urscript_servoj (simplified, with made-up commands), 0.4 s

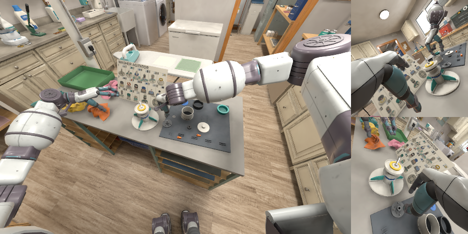R joints 104 35 -113 116 39 -56 79, 627 11 143, 1 0 -100, 92 39 1, 24, tips 21 27 153, 22 89 155, 9 55 93. L joints 40 46 -14 79 117 -69 -75, 717 345 175, 22 -55 -80, -31 74 -60, 119, tips 21 14 152, 30 -130 154, 6 -130 154. Torso joints 532. Base. Head -6 52. Camera 148 -8 701, 61 -7 -79, -11 -99 0
right: servoj([1.8212, 0.6082, -1.9744, 2.0264, 0.6831, -0.9762, 1.3860])
right: rq_move(203)
right: set_thumb([0.021, 0.027, 0.153])
right: set_index([0.022, 0.089, 0.155])
right: set_middle([0.009, 0.055, 0.093])
left: servoj([0.6977, 0.7992, -0.2475, 1.3792, 2.0408, -1.2074, -1.3073])
left: rq_move(0)
left: set_thumb([0.021, 0.014, 0.152])
left: set_index([0.030, -0.130, 0.154])
left: set_middle([0.006, -0.130, 0.154])
set_torso([0.532])
set_base([0.000, 0.000, 0.0000])
set_head([-0.1095, 0.9133])

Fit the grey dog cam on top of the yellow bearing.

right: servoj([1.7647, 0.6092, -1.9871, 2.0060, 0.6124, -0.9803, 1.4297])
right: rq_move(180)
right: set_thumb([0.021, 0.018, 0.154])
right: set_index([0.021, 0.097, 0.155])
right: set_middle([0.009, 0.055, 0.092])
left: servoj([0.6989, 0.8002, -0.2463, 1.3807, 2.0417, -1.2077, -1.3066])
set_base([0.000, 0.000, -0.0002])
